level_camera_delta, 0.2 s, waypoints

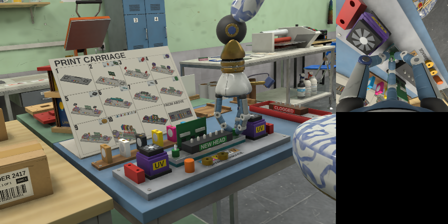R 157 264 828, 1 100 0, -58 0 -81, 12, tips 0 -14 146, 12 7 147, -12 7 146. Base. Camera 304, -2 24 97, 100 8 0

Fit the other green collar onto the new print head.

R500504500501500501488t500512494i484490490m515492491 B501500501
